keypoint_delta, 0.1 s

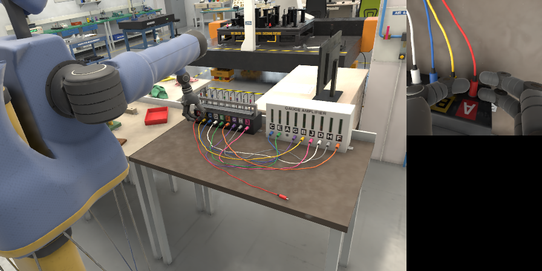R -114 738 1603, 18 98 -6, -84 19 51, 14, tips 0 -19 159, 15 18 160, -15 17 160. Base. Camera 779, -5 47 88, 99 10 0

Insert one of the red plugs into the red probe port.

R499484495505499494492502504t500497500i500503500m500507500 B500500500
